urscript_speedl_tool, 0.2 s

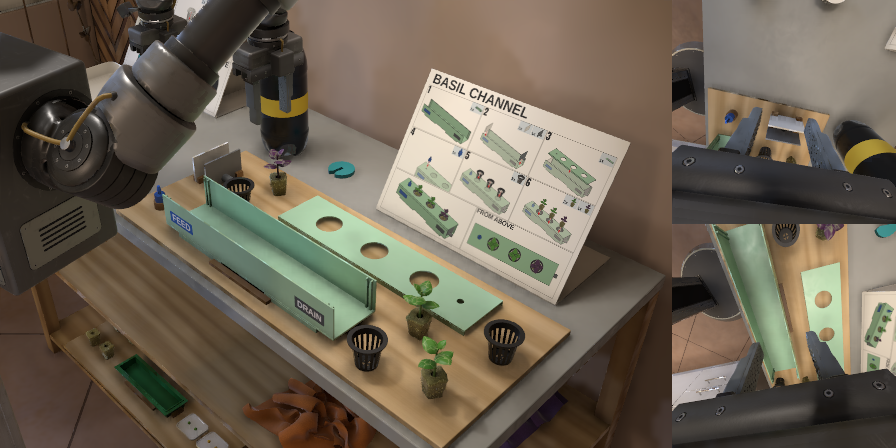R -107 580 1155, -1 100 0, 71 1 70, 54. L -349 668 1466, 0 100 0, 70 0 71, 53. Base. Camera 1682, 0 57 82, 100 0 0

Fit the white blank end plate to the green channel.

speedl(in_tool([-0.042, 0.098, 0.047, -0.01, -0.01, 1.68]), a=5) # right
rq_move(151) # right
speedl(in_tool([-0.098, 0.037, 0.078, 0.01, 0.01, 1.71]), a=5) # left
rq_move(150) # left
set_base([0.000, 0.000, 0.00])
